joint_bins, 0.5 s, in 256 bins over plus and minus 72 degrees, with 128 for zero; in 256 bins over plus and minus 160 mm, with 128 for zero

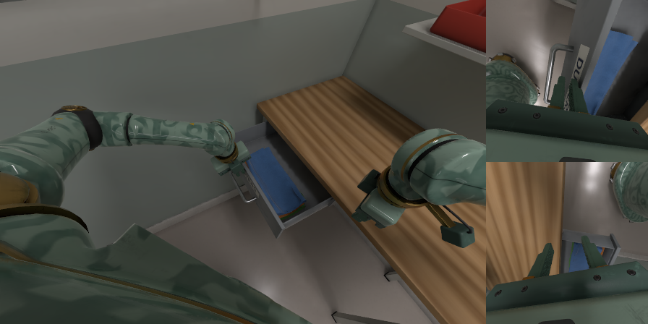R joints 99 39 -97 128 107 -108 54, 416 -144 913, 20 -7 -98, -92 33 -22, 50. L joints 63 51 -82 111 75 -75 -43, 465 194 759, 22 -18 -96, 76 -58 29, 9. Torso joints 277. Base. Head 26 54. Camera 156 32 1302, 52 25 -81, 44 -90 0

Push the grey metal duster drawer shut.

128 128 128 128 128 128 128 117 129 115 130 113 125 133 123 23 128 128 128 128 128 128
